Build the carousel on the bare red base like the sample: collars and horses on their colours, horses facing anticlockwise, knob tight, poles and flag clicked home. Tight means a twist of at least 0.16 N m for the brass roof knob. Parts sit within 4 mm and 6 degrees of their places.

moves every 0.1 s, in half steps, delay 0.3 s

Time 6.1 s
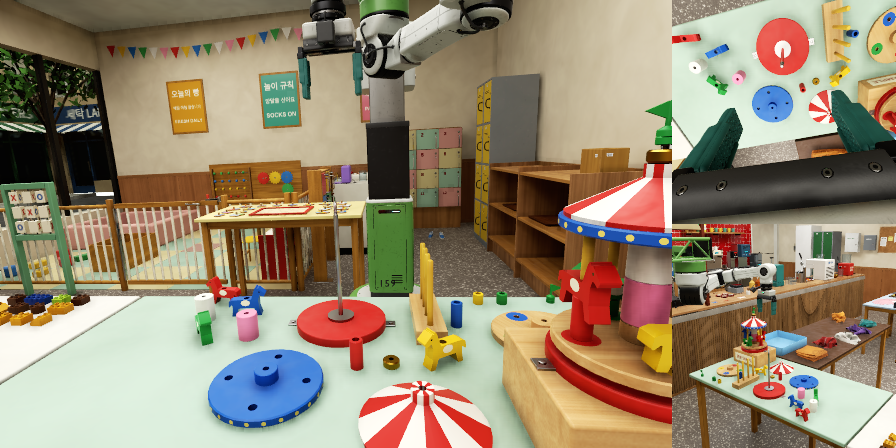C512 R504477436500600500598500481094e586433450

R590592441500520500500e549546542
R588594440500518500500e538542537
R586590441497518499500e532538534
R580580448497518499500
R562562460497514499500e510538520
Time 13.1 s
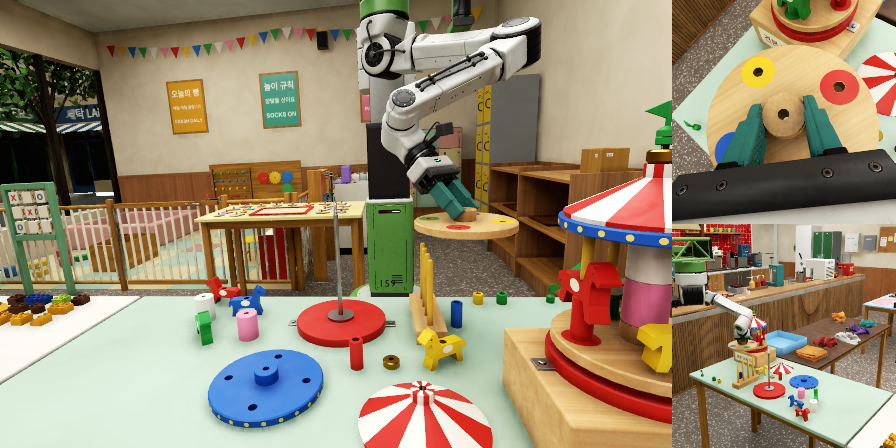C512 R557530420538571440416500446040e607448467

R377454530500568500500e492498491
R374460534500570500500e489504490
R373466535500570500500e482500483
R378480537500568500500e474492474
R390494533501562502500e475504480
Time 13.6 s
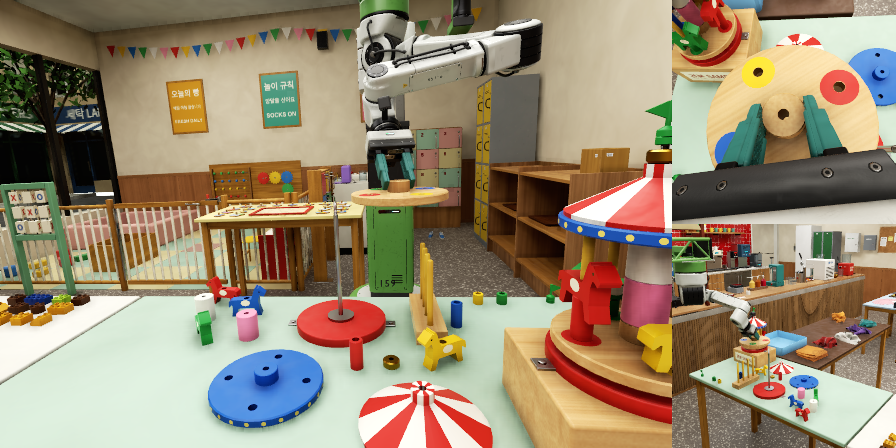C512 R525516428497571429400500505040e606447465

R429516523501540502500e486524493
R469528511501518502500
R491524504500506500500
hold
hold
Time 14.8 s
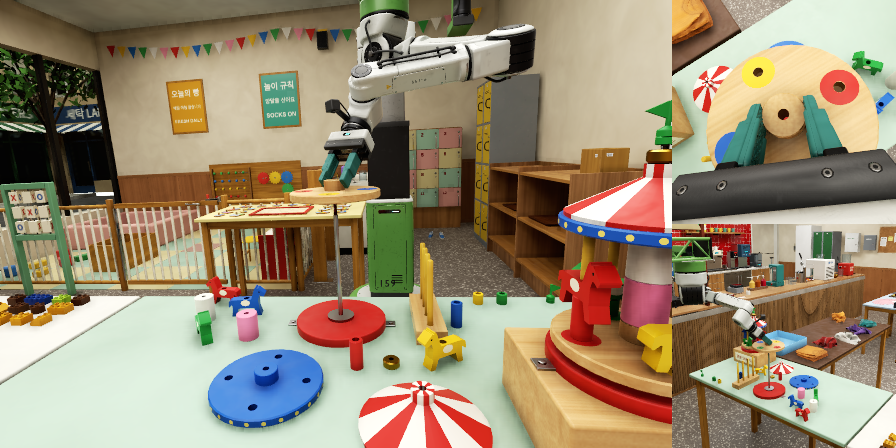C512 R499517436463571440415500553040e601451462

R500500500
R498502501
R499506503
R499508503
R500510500
R500510500
R500510500
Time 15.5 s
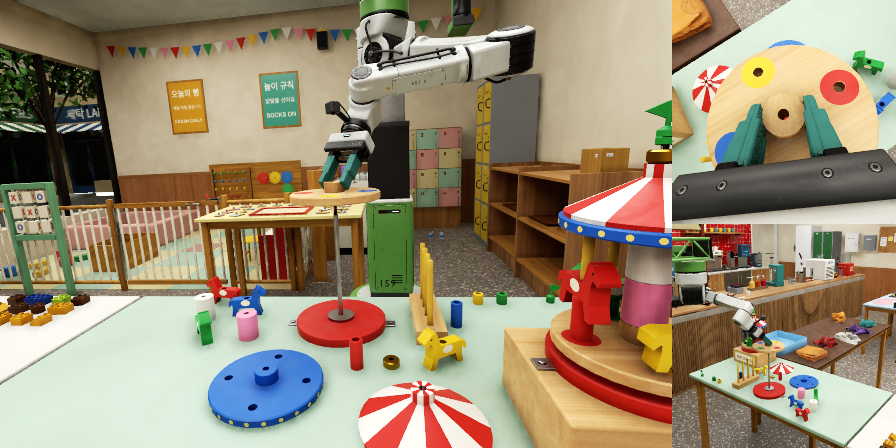C512 R499519436463571440415500553040e600452462

R501508502
R501508502
R500510500
R498510501
R498510501
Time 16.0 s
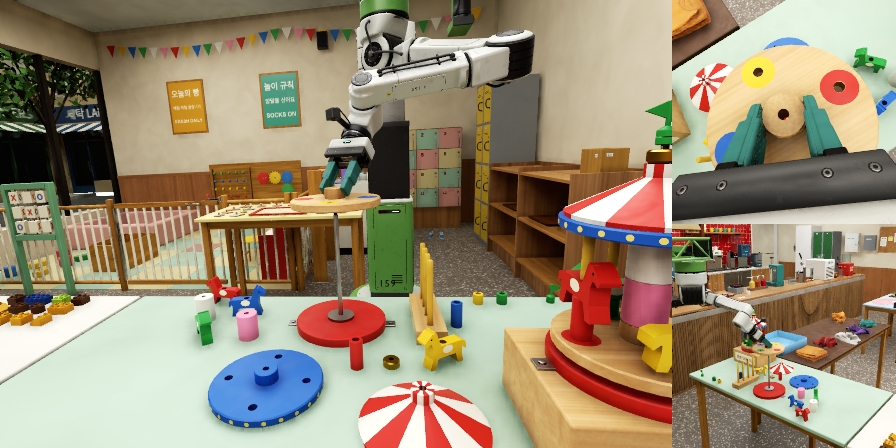C512 R499522436463571440415500553040e600454462

R501508502
R501508502
R501510502
R500510500
R500510500
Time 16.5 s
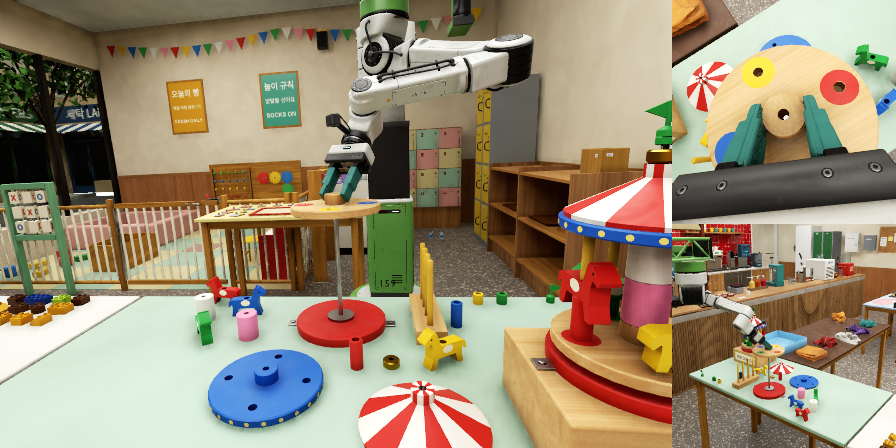C512 R499525436463571440415500553040e600456463

R500510500
hold
hold
hold
R500524500
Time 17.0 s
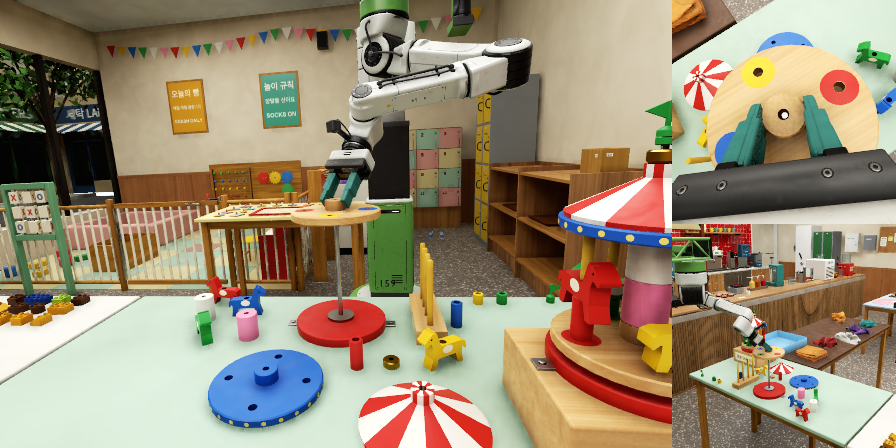C512 R499528436463571440415500553040e600458463

R500552500
R500576500e496558519
R503586501498498501500e494564523
R503594501e489564524
R502596499e485558521
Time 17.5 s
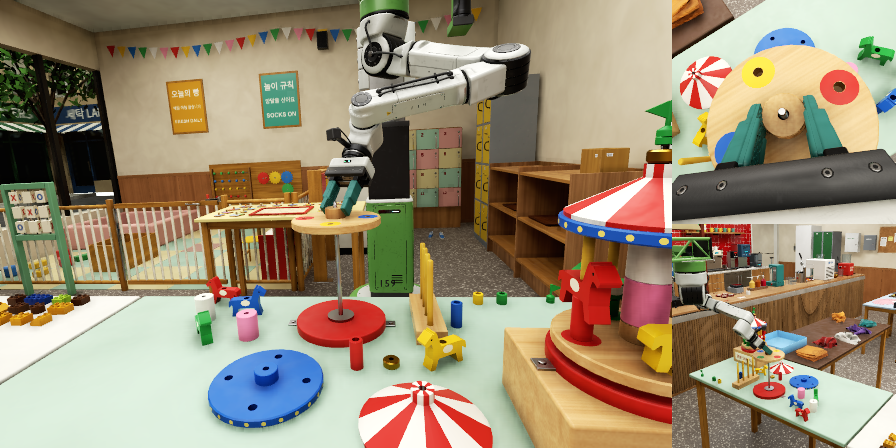C512 R499535436463571440415500553040e599465465

R500596500e481556522
R500596500e478554521
R502594499500498500500e476554523
R503590501e476552523
R503574501e480540518
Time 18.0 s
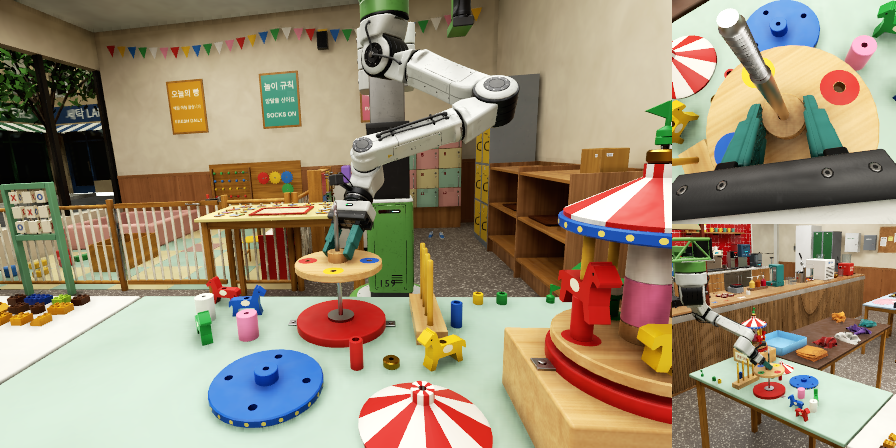C512 R499561436463570439415500552040e594481471

R501554502e484528513
R500534500e487520509
R500524500502498499514e490514507
R500512500
hold
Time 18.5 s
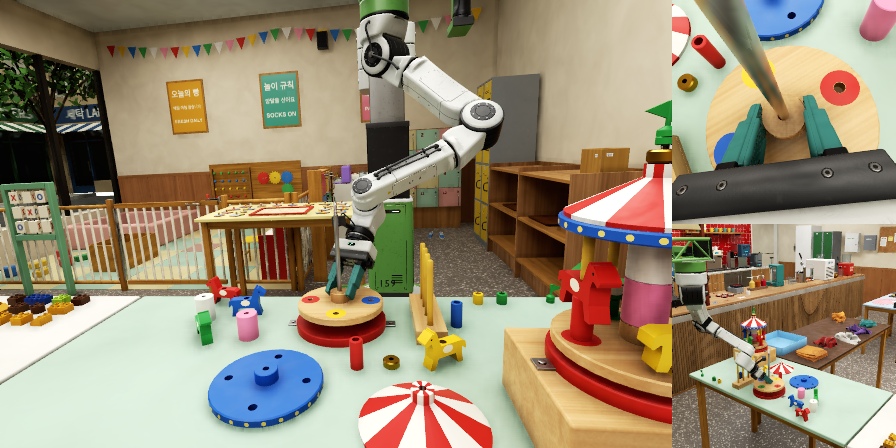C512 R499581436463570439414500552040e589491475

hold
hold
hold
hold
hold
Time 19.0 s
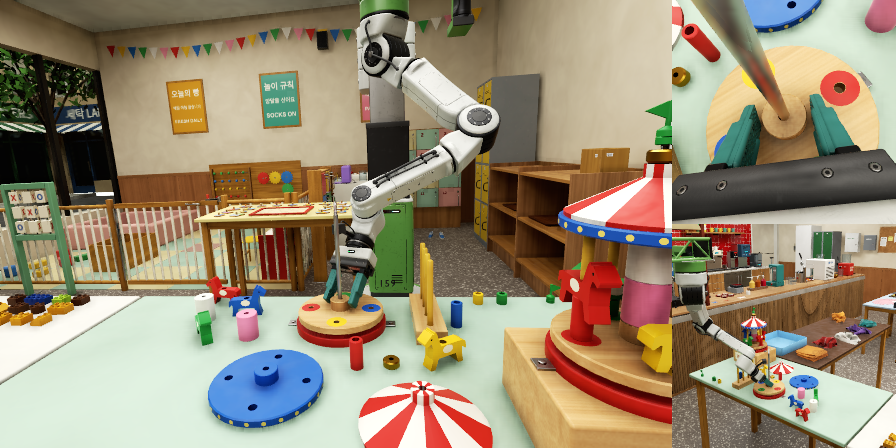C512 R499583436464570439414500551054e589492476

R500472500
R500442500
R502420499
R500410500e526452481
R500404500e526450481
R499400498e522448479
R495388492499498498500e515442471
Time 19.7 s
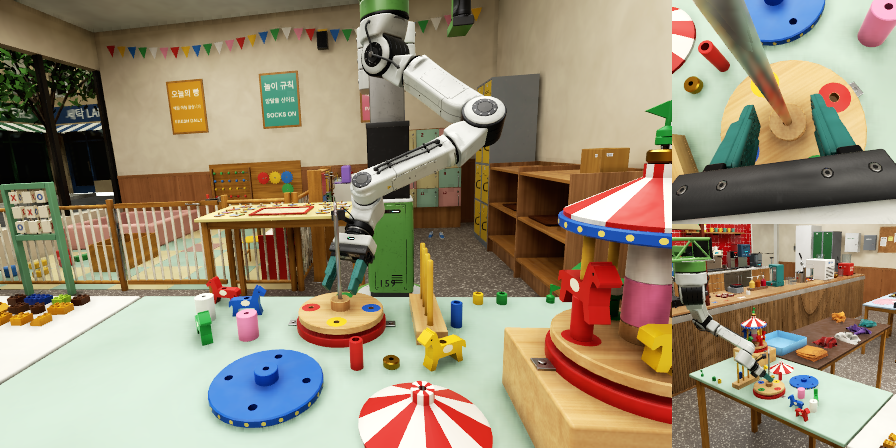C512 R499571435463570439414500551054e593484472

R487376480499492498500e503444467
R474380457500480500500e477458458
R461396433500468500508
R438438416500454500500
R421482415498444501500
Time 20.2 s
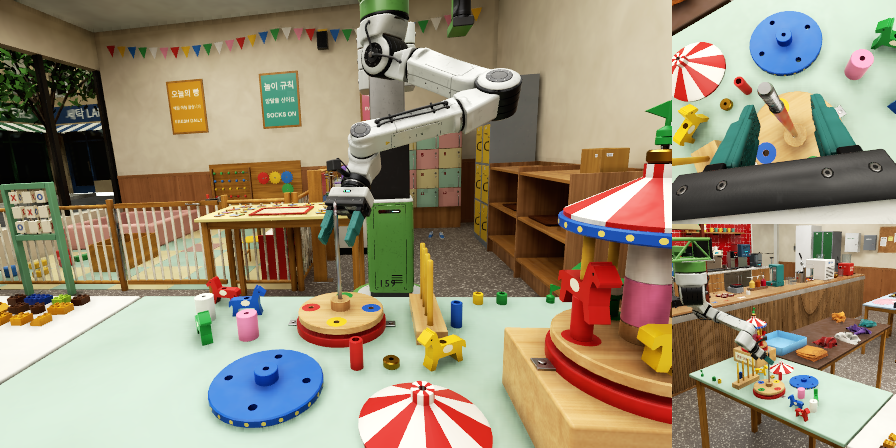C512 R498541432467571438412501548054e595470464

R408528436498438501500
R405562464500436500500
R407586494500440500500
R413596516497446499500
R418602535497452499500
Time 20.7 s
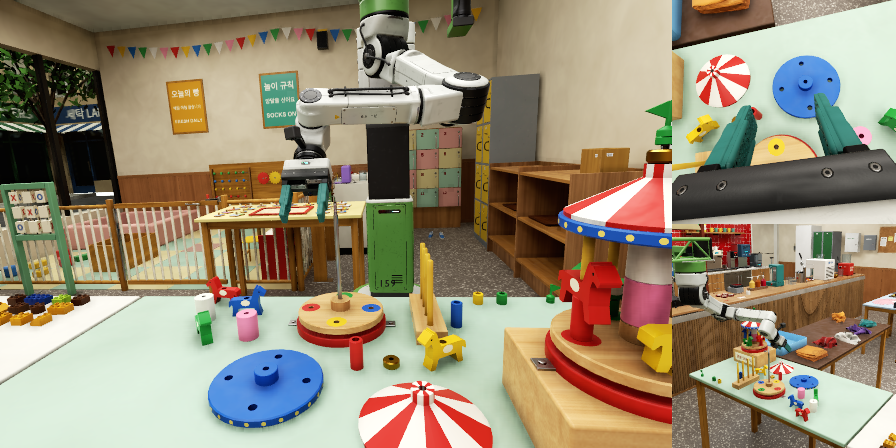C512 R479534414498571430400500503062e558482454

R425608546497458499500
R435610550497464499500
R447604547498472501500
R467586534498482501500
R485562517500492500500
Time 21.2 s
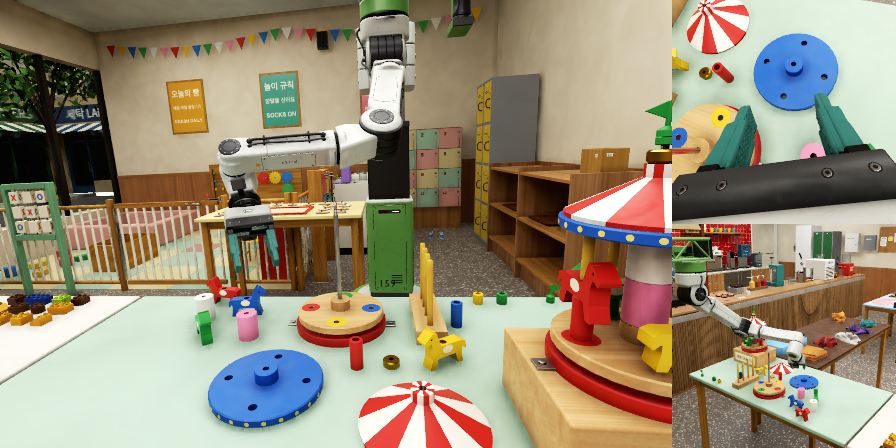C512 R457560420529571436409500459062e516494466

R494532506500498500500
hold
R500502500
hold
hold
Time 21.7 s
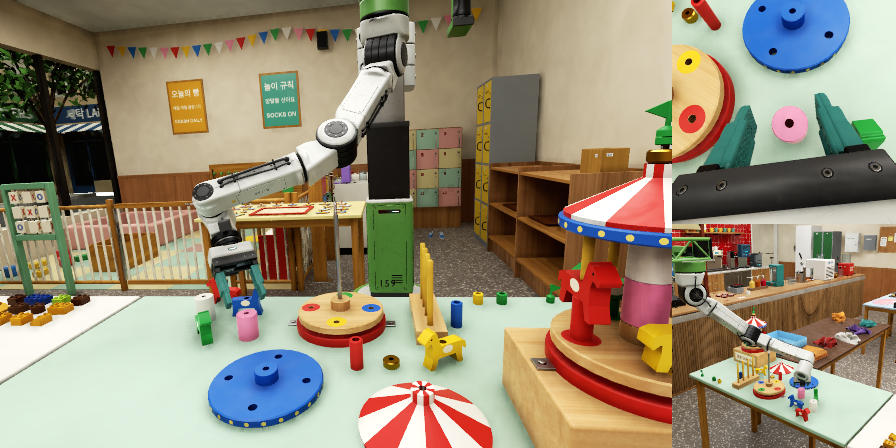C512 R450576427537571440415500448062e503496475

R500520500
R499542498
R499554498
R499550498500500500460
R500534500500500500460
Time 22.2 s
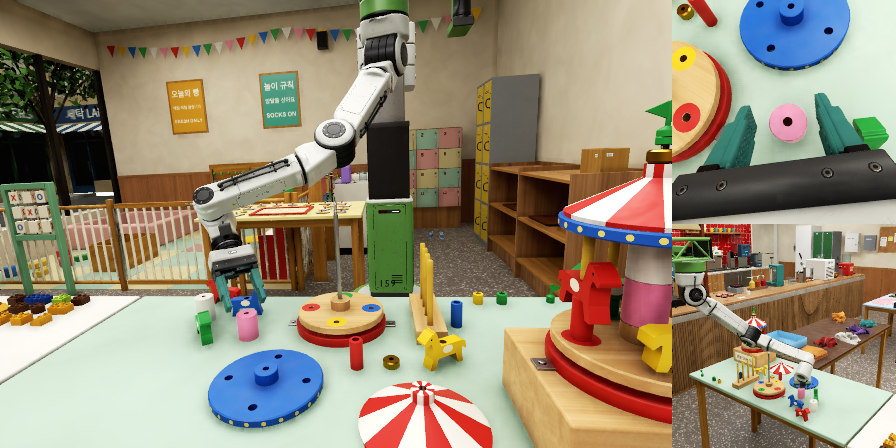C512 R450580426537571440414500448062e500496477

R501516502500500500460
R500506500
R500502500500500500460
R500498500500500500460
R500498500500500500490
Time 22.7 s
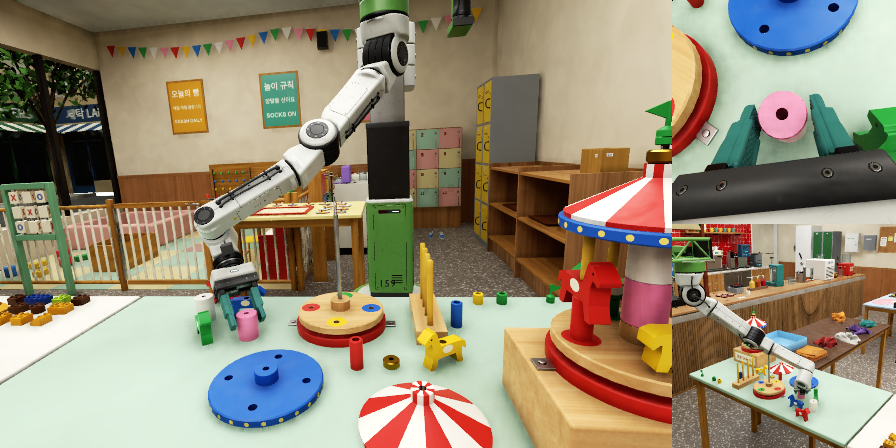C512 R451588426537570440415501448044e491495483

R500500500500500500490
R498500501498500501490
hold
hold
hold
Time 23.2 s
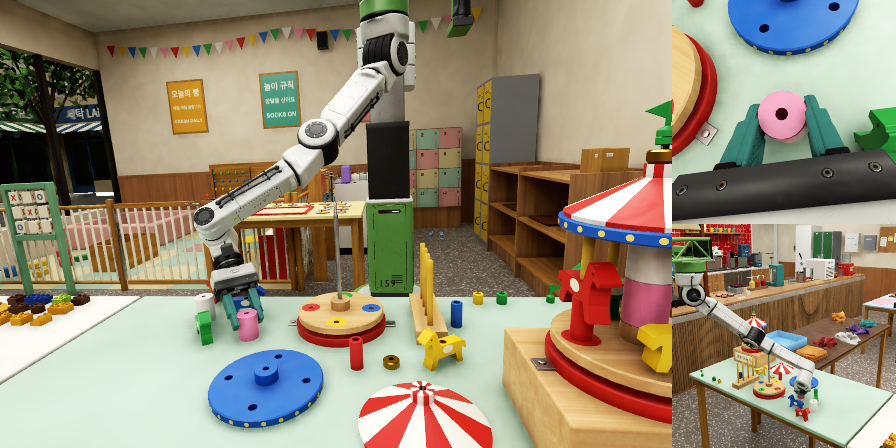C512 R450588426537570439415500448042e491495483

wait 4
Re508508502
R500496500
R502478499
R501454497
R509434499500506500500
R516426502502512499500e592510454
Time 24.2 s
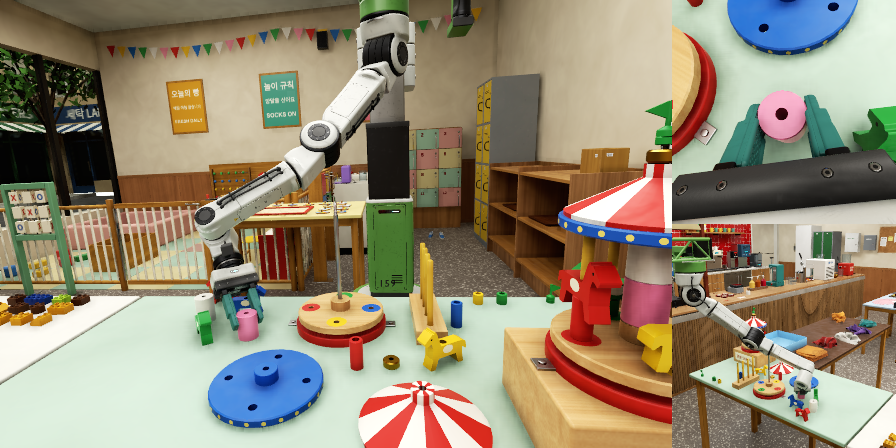C512 R450588426537570439415500448042e495497481

R527422504502518499500e597508455
R534418504500526500500e606504457
R542418506500530500500
R548412504499536498500
R555402507499542498500
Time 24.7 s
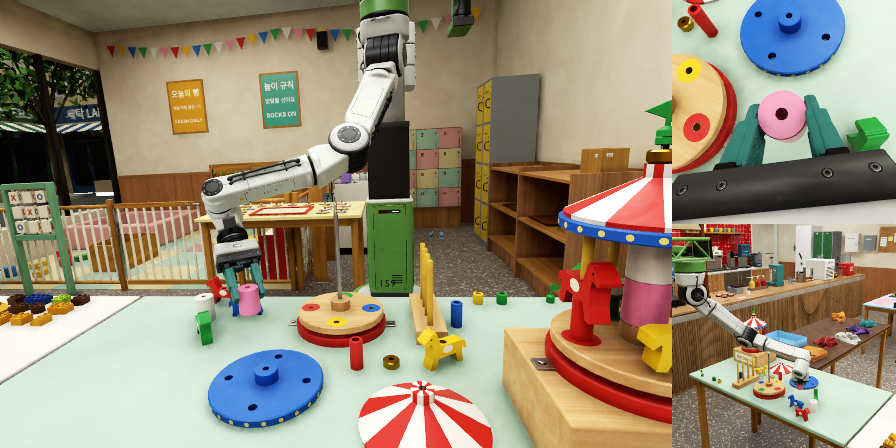C512 R454570426530571436409500458042e519499470

R562394507500548500500
R568394508502552499500
R570396509502554499500
R573396512500556500500
R574398514500558500500
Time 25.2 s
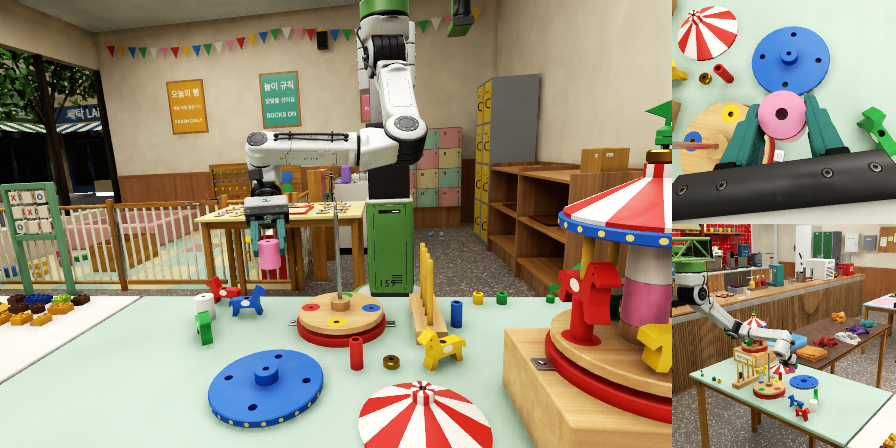C512 R468544428503571429400499494042e553491459

R578402516499560498500
R579416518502562499500
R582438520502564499500
R566472517500552500500
R534510509501528502500
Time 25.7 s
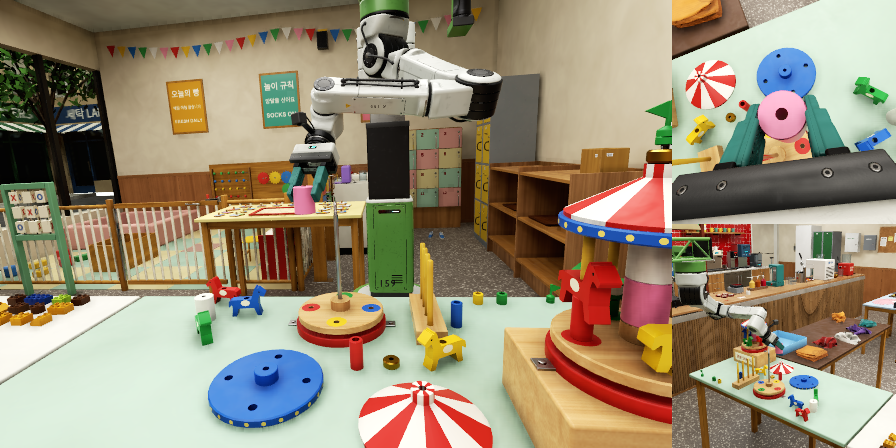C512 R488518432468570437410500545042e592463459

R510526501501510502500
R502516499
hold
hold
hold
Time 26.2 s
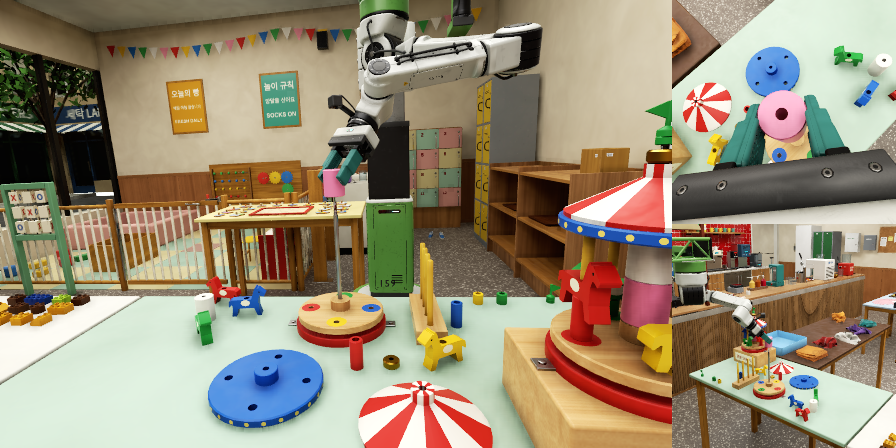C512 R499517435451571449428499569042e607449467

hold
R500500500
R500504500
R497506499
R497508499
R498510501
R501512502
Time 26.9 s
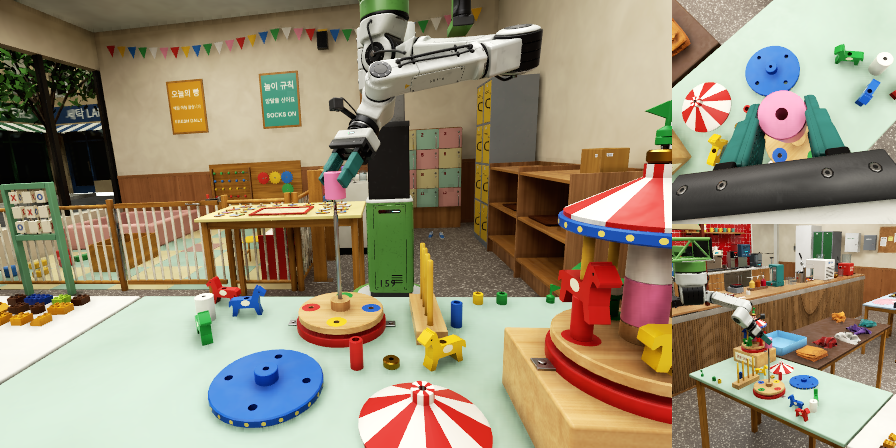C512 R499517435451571449428499569042e607450467

R501512502
R500512500
R500510500
R500510500
R500510500
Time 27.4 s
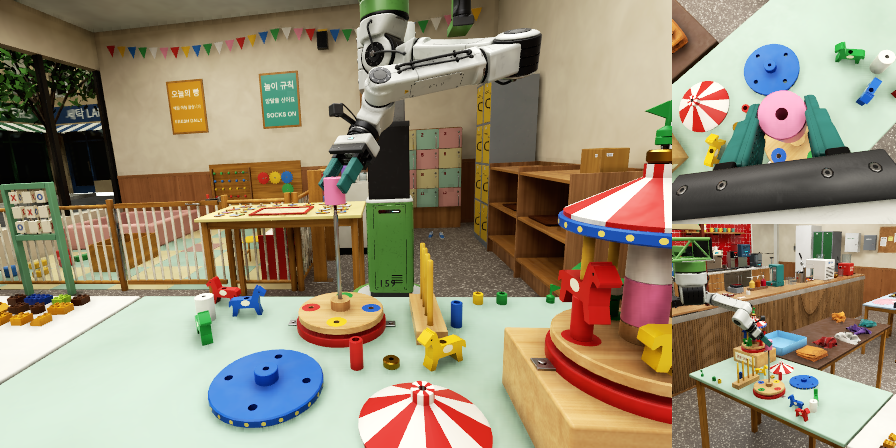C512 R499520435451571449428499569042e606452467

R500512500
R500512500e502516506
R500510500
R501510502
R501512502
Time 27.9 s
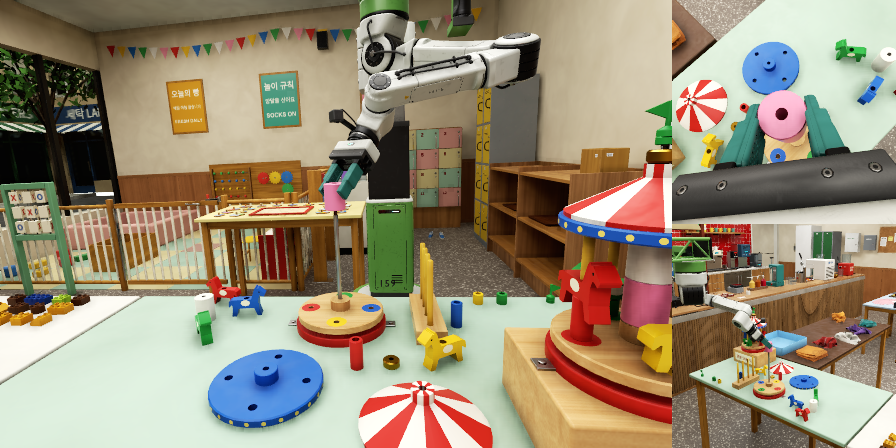C512 R498523435451571449428499569042e606455468

R500512500
R500510500
R500508500
hold
hold
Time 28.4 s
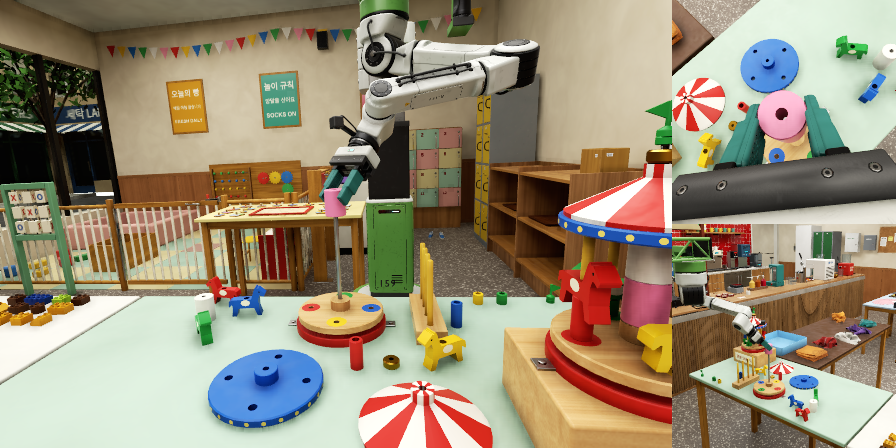C512 R498526435451571449428499569042e606458468

hold
R500526500
R500554500
R499578498
R500590500e487564520
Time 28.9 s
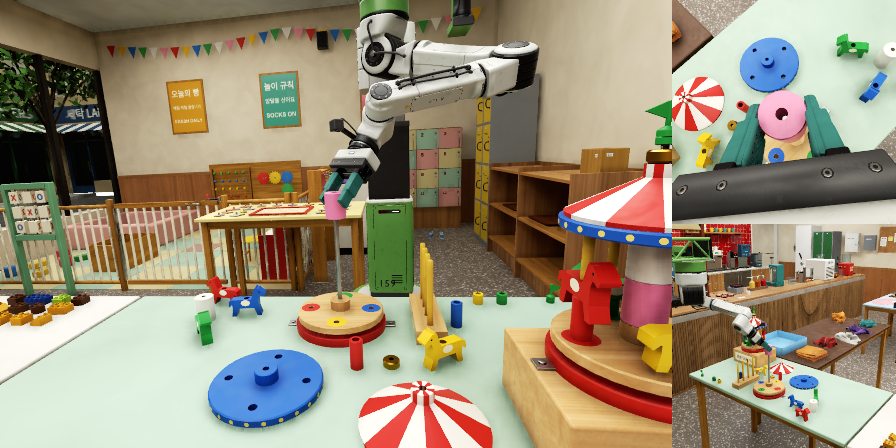C512 R498529435451571449428499569042e606459469

R502598499e485568524
R502600499e483562521
R500598500e479558519
R500594500e477556520
R500578500
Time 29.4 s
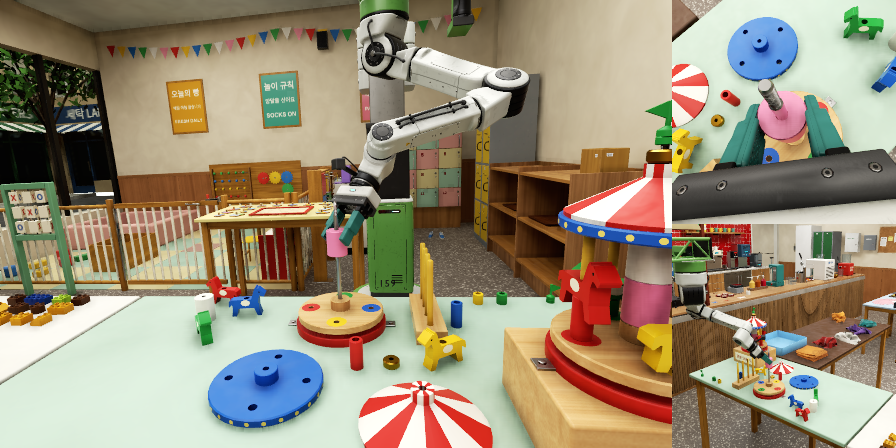C512 R498553435451571449428499569042e602475474

R500558500
R500538500
R500526500500500500511
R500512500
hold
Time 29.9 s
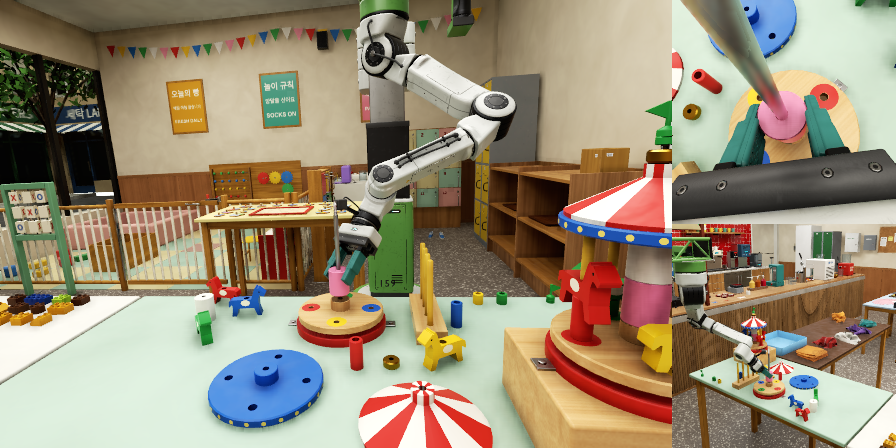C512 R498571435451571449428500569042e598486477

hold
hold
hold
hold
hold
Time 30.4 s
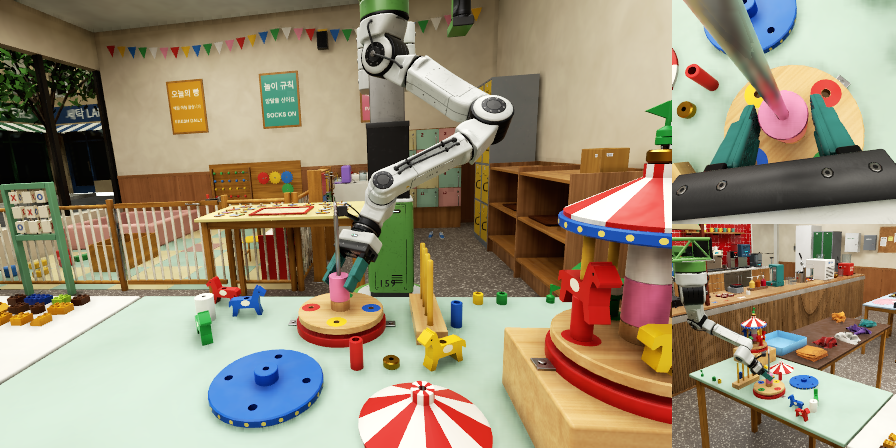C512 R498573435451571449428499569053e597487478

R500474500
R500446500499500498500
R502424499e522460486
R500414500e522454486
R500406500e521446481
R497402499e516442477
R486392493e507436467
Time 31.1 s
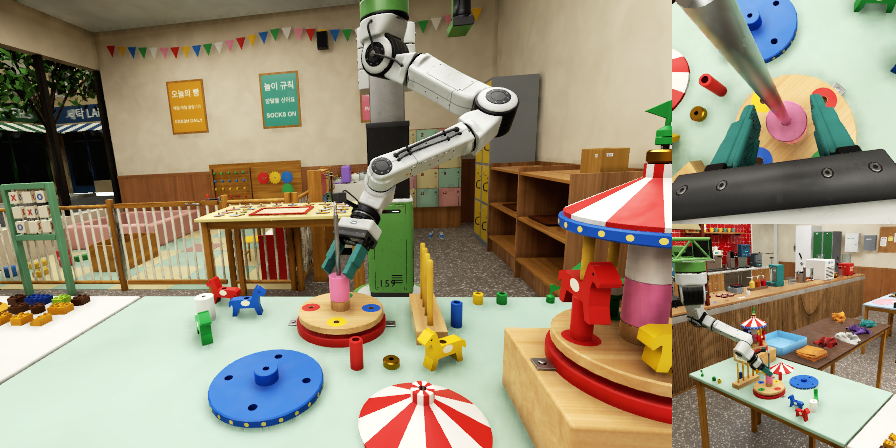C512 R499561435452571449428500569053e601479475

R467386483500502500500e490430452
R434404469500506500500e456444433
R404436460500508500500e424466423
R383480460500510500500e400496427
R377518468500510500508
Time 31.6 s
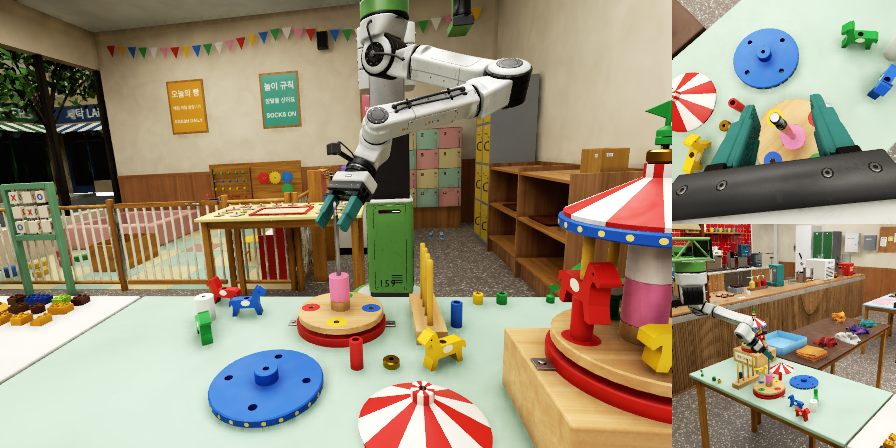C512 R494534433451571449428500570053e599462464

R376548483501510502500
R382566496498510501500
R388578511498510501500
R393584522500510500500e396566501
R399586535500510500500
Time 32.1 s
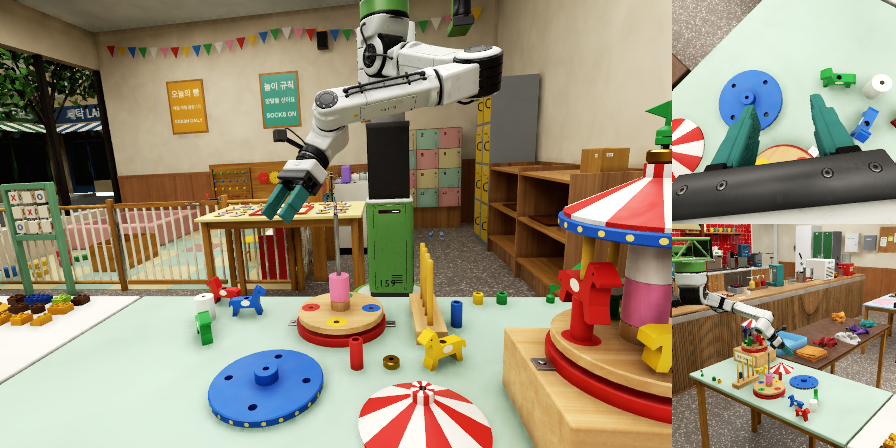C512 R463535425447571454435500576053e570467450

R405588545498510501500
R410590556498510501500
R415590563500508500500
R421582569500508500500
R432572568498508501500
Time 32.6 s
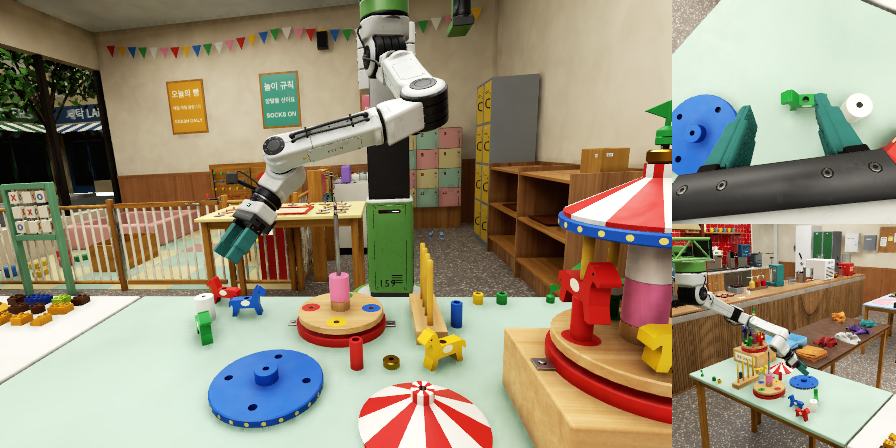C512 R435556433443571459442500582061e543483453

R451552556498506501500
R469528540500504500500
R484510520
R495504508
hold
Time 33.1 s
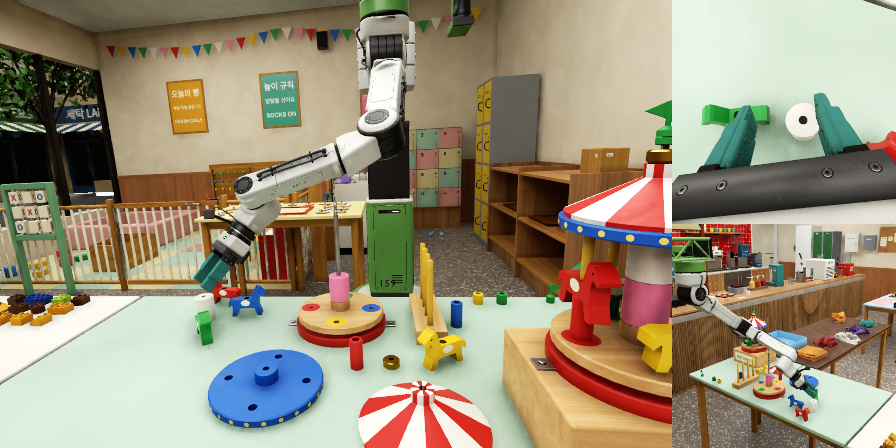C512 R418574449440571463447500585061e526493462

hold
hold
R500520500
R500542500
R501554502
R503550501500500500460
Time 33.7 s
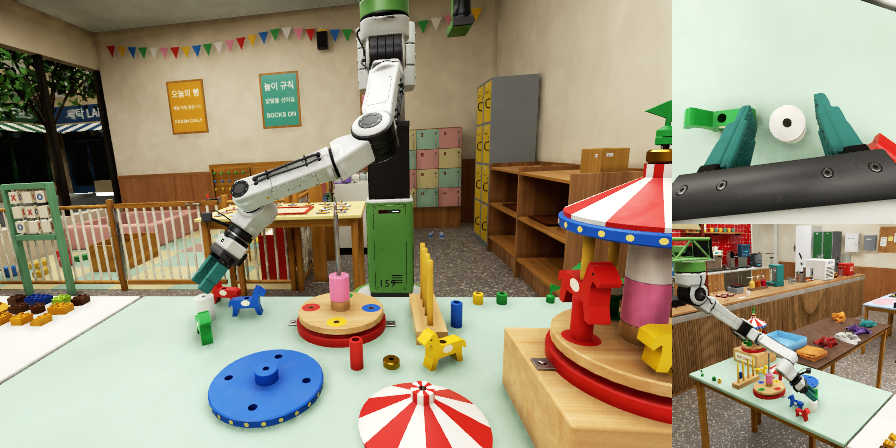C512 R416575451440571463448500585061e525494463

R502534499500500500460
R500516500500500500460
hold
R500502500
R502500499500500500460
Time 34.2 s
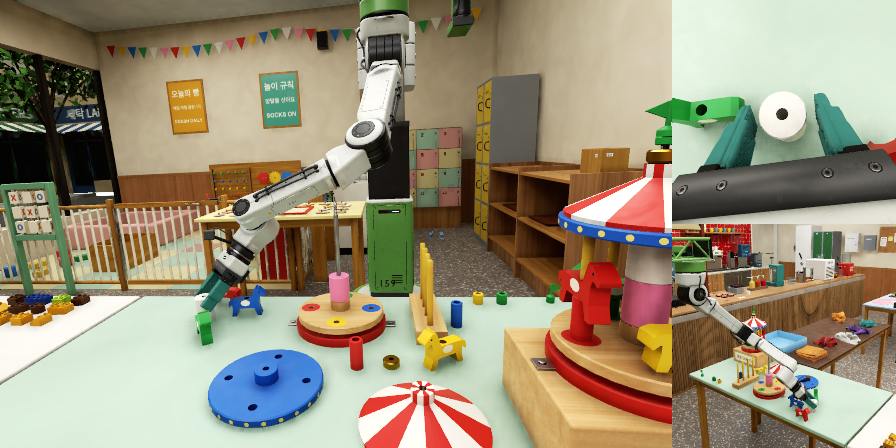C512 R417587451440571463448500585061e521498467

R500500500500500500460
R500498500500500500490
R500498500500500500490
R500498500500500500490
R500500500
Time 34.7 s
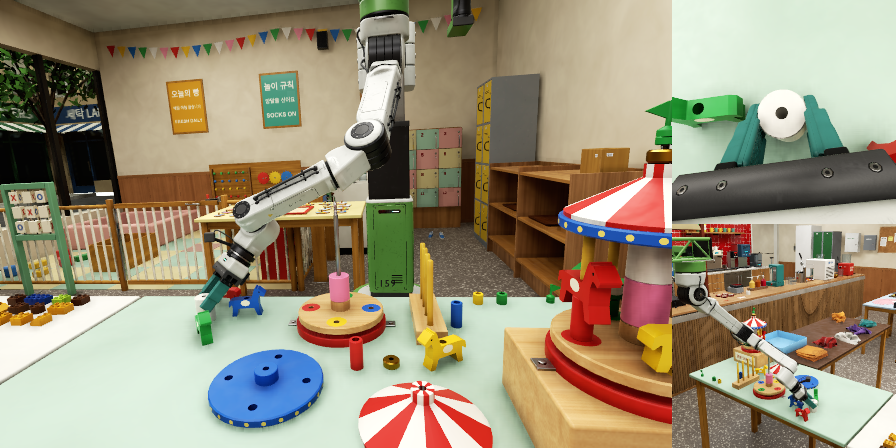C512 R417587451440571463448500585041e521498467

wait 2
R500476500e514498496
R504450499e527490483
R519430497500498500500e545480470
R542420494500496500500
R566410488500494500500
R584406486500492500500
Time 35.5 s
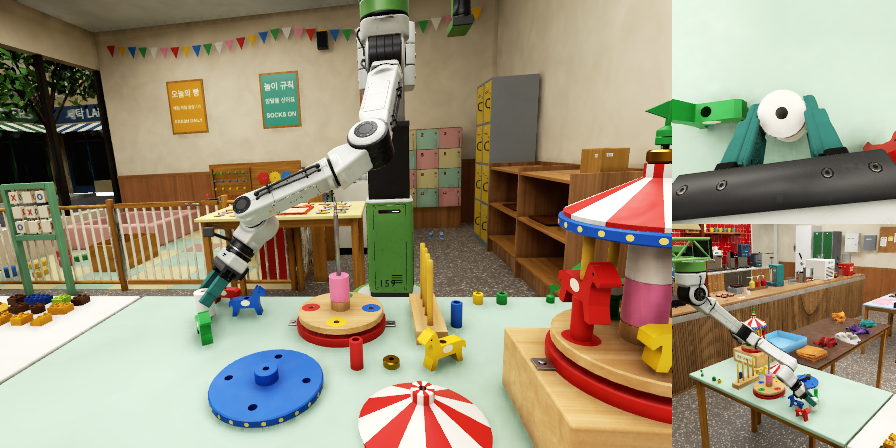C512 R417580451440571463448500585041e526496464

R594406484500490500500
R598408482500490500500
R601410482500490500500
R601410482500490500500e604452492
R601412482500490500500e603448497
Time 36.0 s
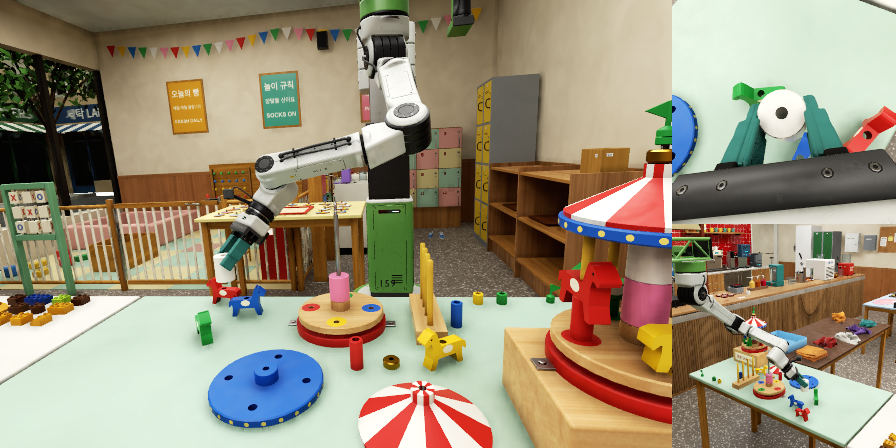C512 R437557447442571459442500582041e551486456

R602412481500490500500e602440503
R605414482500490500500e601432508
R607416480500490500500e602428517
R607418480500490500500e603424526
R607420480500490500500e600418535
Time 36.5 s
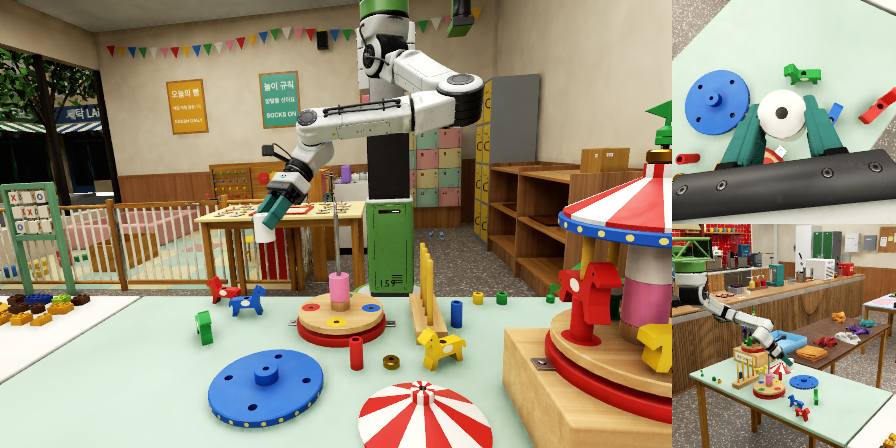C512 R464533442446571454435500576041e579471455

R607432480500490500500e597420546
R599448480500490500500
R568484487
R532514494
R511520498500498500500
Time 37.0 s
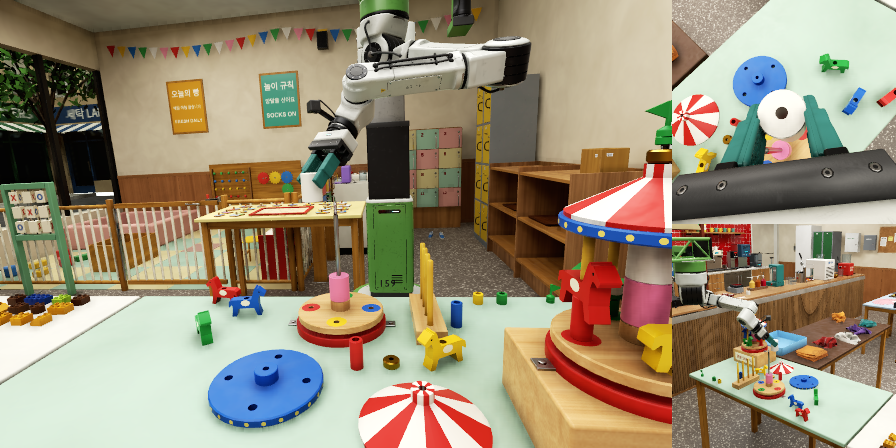C512 R492514437450571449429500570041e604451465

R503508498
hold
hold
hold
R498502501
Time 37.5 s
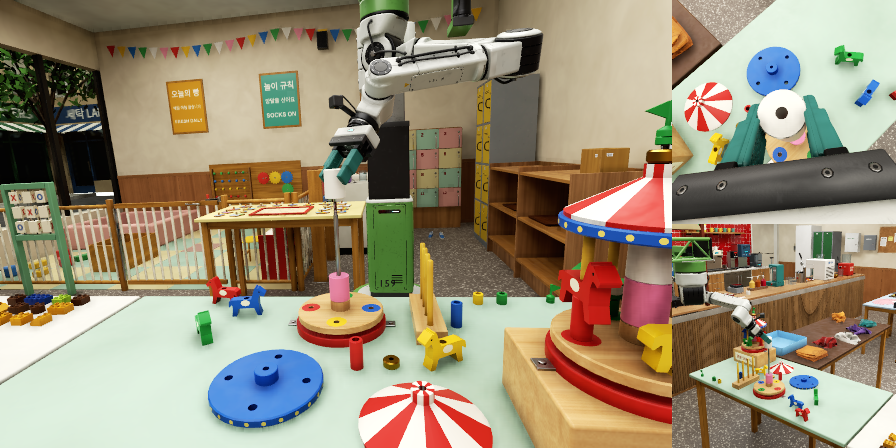C512 R499515436452571448427500569041e608451468

R498504501
R500508500
R500510500
R500512500
R498510501
R498510501
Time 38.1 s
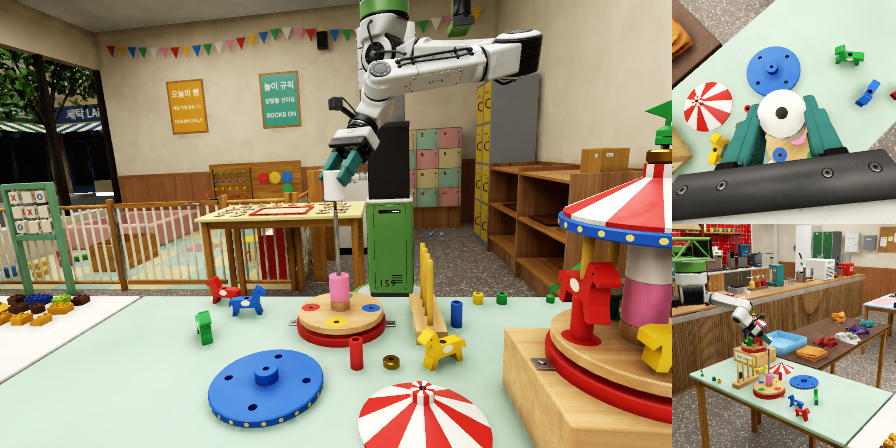C512 R499517436452571448427500569041e607452468

R500510500
R500510500
R500512500
R500512500
R500510500
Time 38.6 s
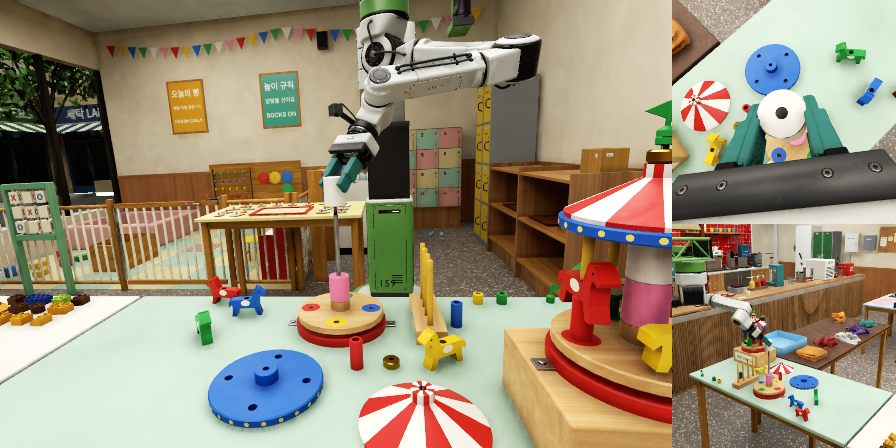C512 R499520436452571448427500569041e607455468

R501510502
R501510502
R500512500
R500512500
R500510500
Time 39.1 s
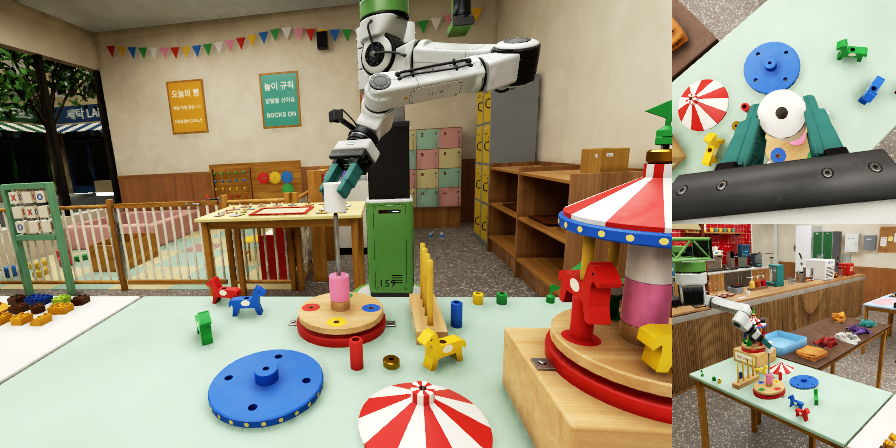C512 R499523436451571448427500569041e607457469

R500508500e502512506
R498506501
hold
hold
hold
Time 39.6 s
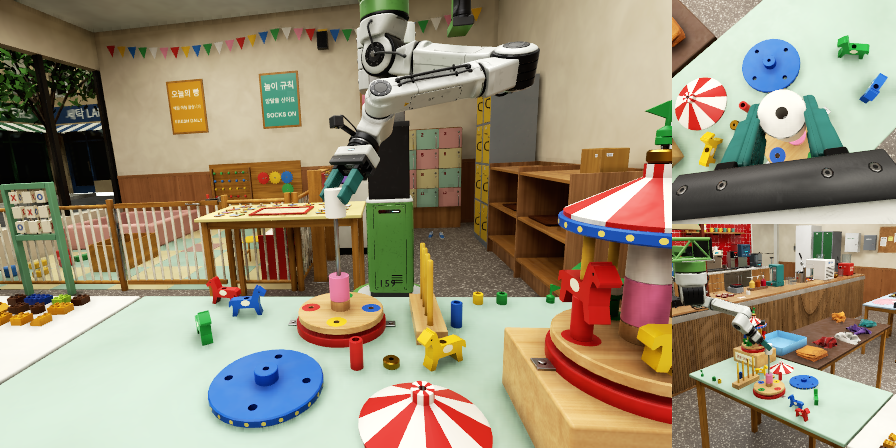C512 R499526436452571448427500569041e607459470

R500522500
R500548500
R500572500
R500584500e490556518
R500588500e489562524
